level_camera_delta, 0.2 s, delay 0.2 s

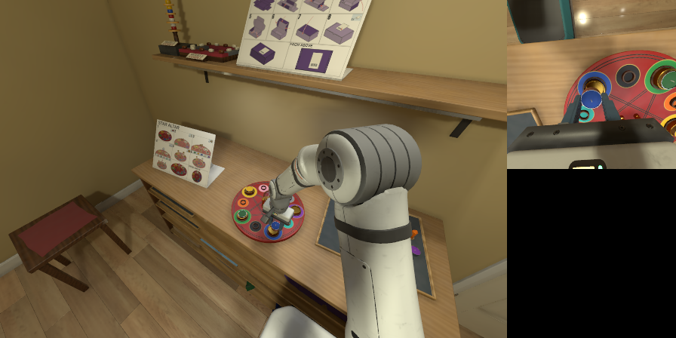R 94 668 417, 0 100 1, -84 0 55, 37. Base. Camera 743, 0 65 76, 100 0 0

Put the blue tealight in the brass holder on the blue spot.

R492513502500500501497 B500500500
